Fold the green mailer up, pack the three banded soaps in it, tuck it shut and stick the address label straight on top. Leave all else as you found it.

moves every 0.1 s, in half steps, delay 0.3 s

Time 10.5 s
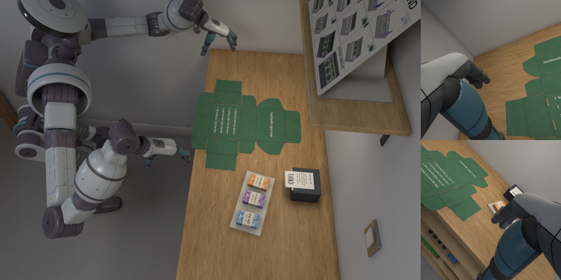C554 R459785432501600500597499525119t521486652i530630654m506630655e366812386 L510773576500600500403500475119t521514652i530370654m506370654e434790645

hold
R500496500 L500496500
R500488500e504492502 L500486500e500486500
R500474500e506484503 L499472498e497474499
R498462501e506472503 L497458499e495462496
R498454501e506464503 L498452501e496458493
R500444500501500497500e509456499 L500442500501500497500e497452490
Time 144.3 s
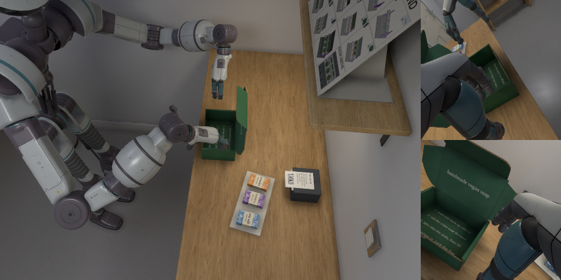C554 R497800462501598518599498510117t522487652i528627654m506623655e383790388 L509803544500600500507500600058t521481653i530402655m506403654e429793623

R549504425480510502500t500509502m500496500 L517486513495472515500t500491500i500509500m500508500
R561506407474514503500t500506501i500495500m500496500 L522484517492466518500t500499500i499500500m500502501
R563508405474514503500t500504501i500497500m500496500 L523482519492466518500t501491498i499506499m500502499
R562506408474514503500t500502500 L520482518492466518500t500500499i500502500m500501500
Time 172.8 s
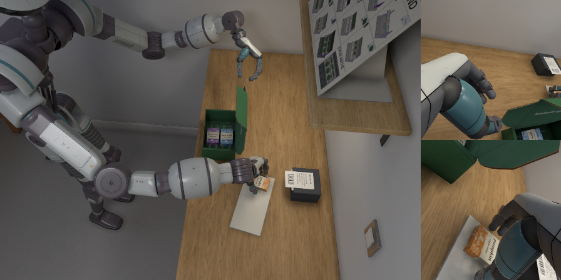C554 R551830440531594487537500593078t521508653i530607655m506607655e417773407 L542789551476565428404471506036t521470653i530414655m506414654e429799614

R500502500t500503500i500497500m500498500
Rt500499500i500499500m500499500
Rt500502500i500496500m500496500
Rt500505500i500494500m500492500
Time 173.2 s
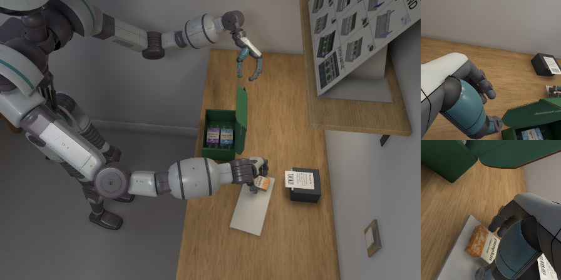C554 R551830440531594487537500593073t522511654i530605655m506605655e417773407 L542789551476565428404471506036t521470653i530414655m506414654e429799614

Rt500509500i500491500m500490500
Rt500511500i500489500m500489500
Rt500510500i500495500m500495500
Rt500498500i500499500m500499500
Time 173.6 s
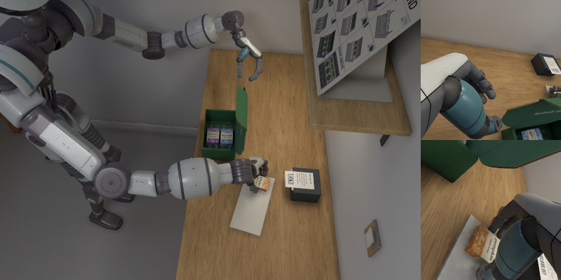C554 R551830440531594487537500593064t522515654i530599655m506599655e417773407 L542789551476565428404471506036t521470653i530414655m506414654e429799614

Rt500504499i500496499m500499499
Rt501511498i500491499m500496499
Rt501518497i500488498m500494499
R500496500
R500482500t501518497i500487498m500492499
R500462500
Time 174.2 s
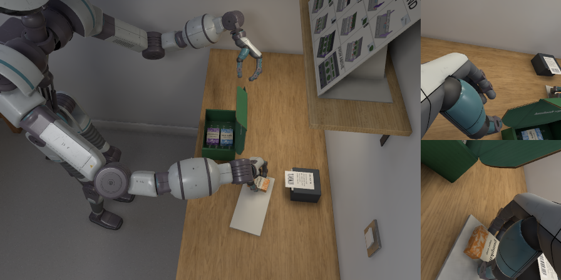C554 R551830440531594487537500593052t522520653i530592655m506593654e417773407 L542789551476565428404471506036t521470653i530414655m506414654e429799614

R499438498
R494422494e500470472
R482416478500496500500e489468458
R466420457500492500500
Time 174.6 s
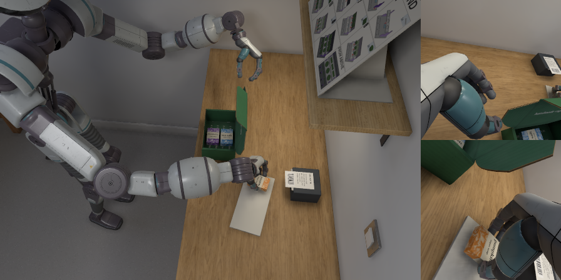C554 R551827440531594487537500593050t522521653i530592655m505592655e417772406 L542789551476565428404471506036t521470653i530414655m506414654e429799614

R450440439501488502500
R439458431501488502500
R422478450501488502500
R407492480501486502500
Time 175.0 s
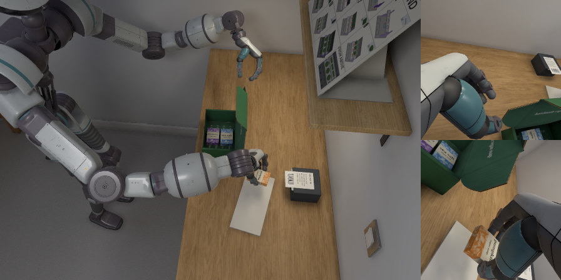C554 R548810435532594487535501594050t522521653i530592655m505592655e415766398 L542789551476565428404471507036t521470653i530414655m506414654e429799614

R396498507501486502500e422520441
R391498524501486502500e419518445
R392500542501486502500e428518456
R402500555503486501500e440518468
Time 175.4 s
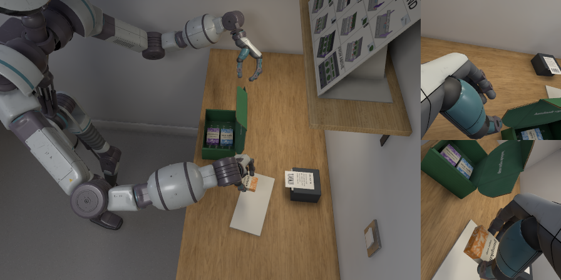C554 R532804426533594490526501597050t522521653i530592655m505592655e403768385 L542789551476565428404471506036t521470653i530414655m506414654e429799614

R411498570501488502500
R420498581502488503500
R434496589502488503500
R450500594501490502500
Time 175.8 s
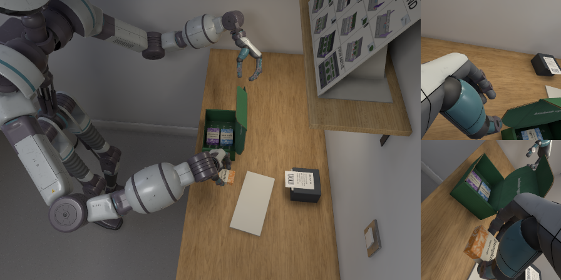C554 R511803433535594494517501599050t522521653i530591655m505592655e388771376 L542789551476565428404471507036t521470653i530414655m506414654e429799614

R479502603501492502500
R503508609
R521506612
R526506612
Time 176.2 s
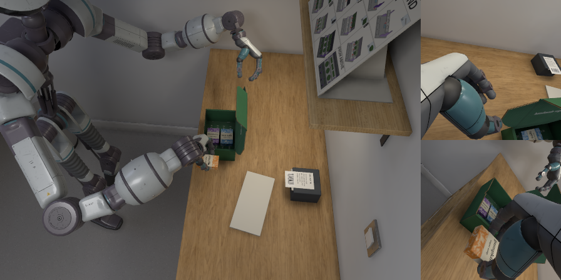C554 R497803451534594496509501600050t522521653i530591655m505592655e384774375 L542789551476565428404471507036t521470653i530414655m506414654e429799614

R526506612502500499500
R523506611
R521506608e553508564
R521504599
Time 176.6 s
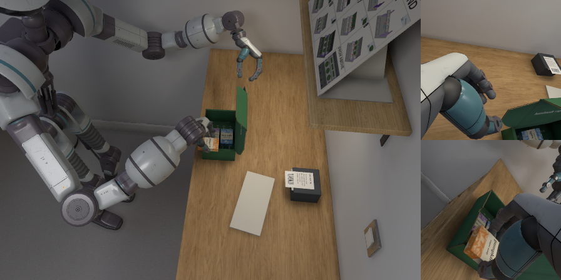C554 R500804474533594497507501600050t522521653i530591655m505592655e395779386 L542789551476565428404471506036t521470653i530414655m506414654e429799614

R514502568
R507502535
R503500510
hold
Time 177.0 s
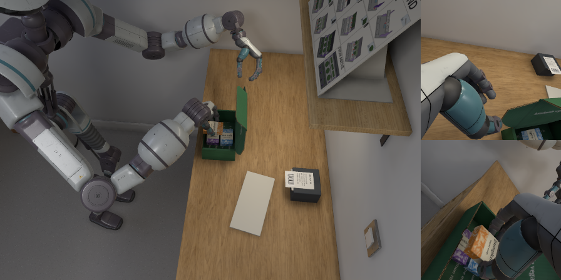C554 R504805496533594497508500600050t522521653i530591655m505592655e406780399 L542789551476565428404471506036t521470653i530414655m506414654e429799614

hold
hold
R512528500
R522556499
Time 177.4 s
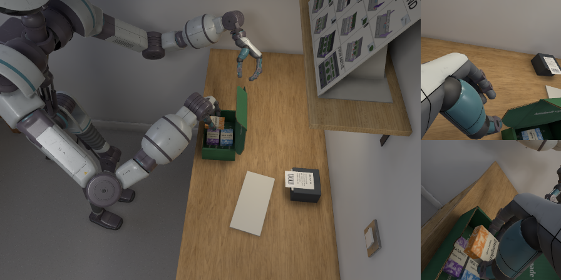C554 R505806501534594497508500600050t522521653i530592655m505592655e408781403 L542789551476565428404471506036t521470653i530414655m506414654e429799614

R529572497
R530564496
R525554499
R516542500
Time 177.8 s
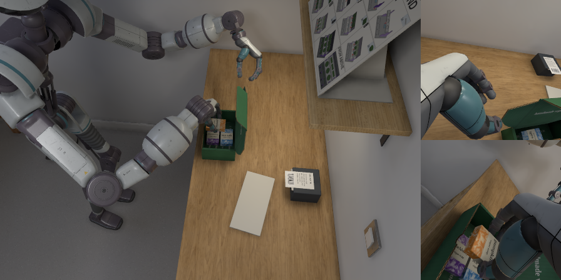C554 R507812501533594498507500600050t522521653i530592655m505592655e408783404 L542789551476565428404471506036t521470653i530414655m506414654e429799614

R507526500
R502516499
hold
R499502498
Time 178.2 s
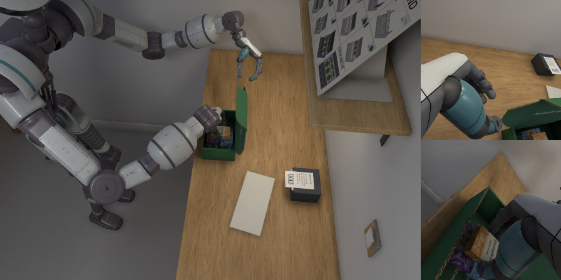C554 R513823501533594498507500600050t522521653i530592655m505592655e408786408 L542789551476565428404471506036t521470653i530414655m506414654e429799614

hold
hold
Rt500514498i500490498m501495498 L497496499
R500496500t500505500i500497500m500498500 L493490500499500498500
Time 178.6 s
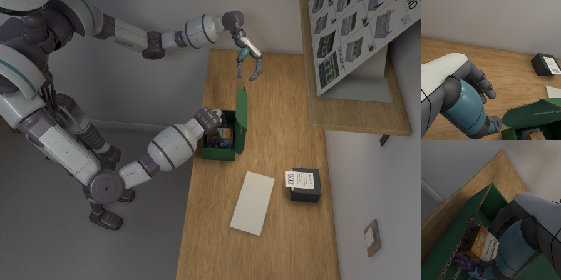C554 R513826500534594498507500600050t522521653i530592655m505592655e407787409 L542789551476565428404471506036t521470653i530414655m506414654e429799614

R498490501t500499500i500501500m500501500
R494482501
R485460502i500501500m500501500 L499500498
R474438499t500499500i500501500m500501500
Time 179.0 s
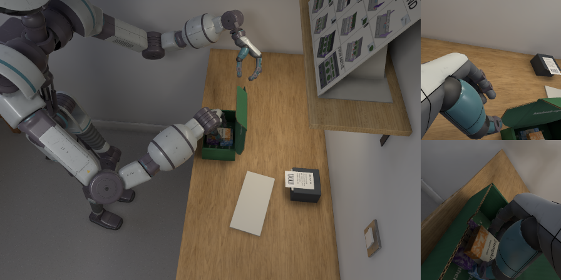C554 R513825500534594498507500600052t522520653i530592655m506592655e407787408 L541788551476565427404472506036t521470653i530414655m506414654e429799615

R463422492t500497500i500504500m500505500
R457424478t500494500i500507500m500508500
R462444446i500508500m500507500
R469470414t500497500i500505500
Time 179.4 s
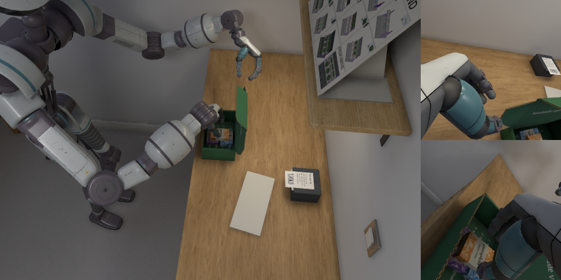C554 R509815500534594497508500600054t522519653i530594655m506594655e407785406 L541788551476564427404472507036t521470653i530414655m506414654e429799615

R470490393
R471494387
R471492387t500501500e441476430
R473492391
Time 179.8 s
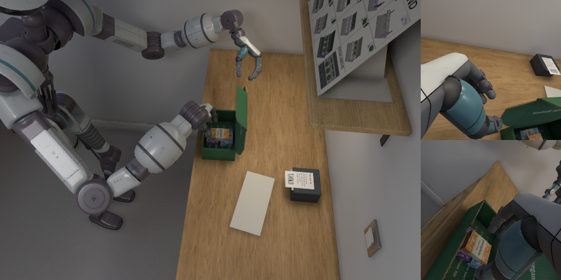C554 R501805488534594497508500600067t522514653i530602655m505601655e402781395 L541788551476564427404472507036t521470653i530414655m506414654e428799615

R475492401
R477496416
R489498449
R498498480
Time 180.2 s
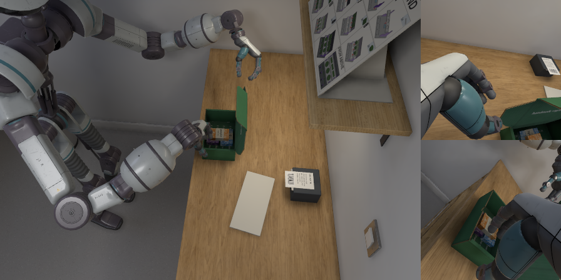C554 R495804464534594498507500600067t522514653i530602655m505601655e389777381 L541787551476564427404472507036t521470653i530414655m506414654e429799615

hold
hold
hold
hold
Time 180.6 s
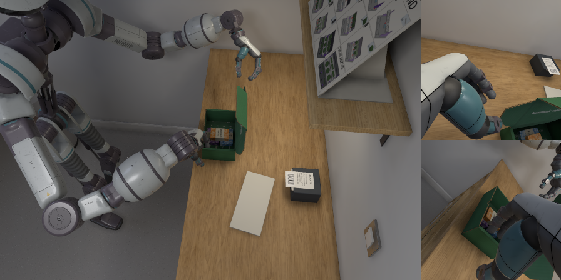C554 R493803455534594498507500600066t522514653i530602655m505601655e382775375 L541788551476565427404472507036t521470653i530414655m506414654e428799615

hold
hold
L500500500
hold
